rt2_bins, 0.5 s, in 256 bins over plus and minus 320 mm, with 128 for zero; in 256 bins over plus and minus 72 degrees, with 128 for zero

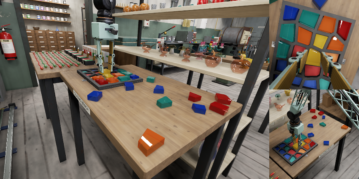R 751 110 862, 0 0 -100, -99 -11 0, 48. Camera 384 -637 1073, 58 72 -38, 80 -60 6

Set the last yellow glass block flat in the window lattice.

0 128 128 122 128 128 128 199
